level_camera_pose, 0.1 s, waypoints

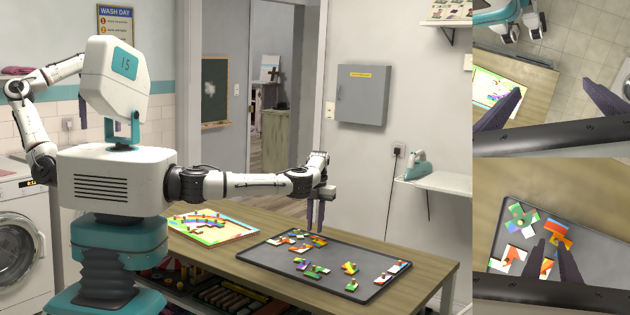R 302 636 1728, -1 100 0, 89 1 -45, 26. L -494 291 1818, 0 100 0, -97 0 26, 128. Base. Camera 697, 0 21 98, 100 -2 0
R575659682499600500589501455026 L376573704500600500403500526128 B500500500

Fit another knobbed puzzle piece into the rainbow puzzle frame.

R577661681500600500589500455026
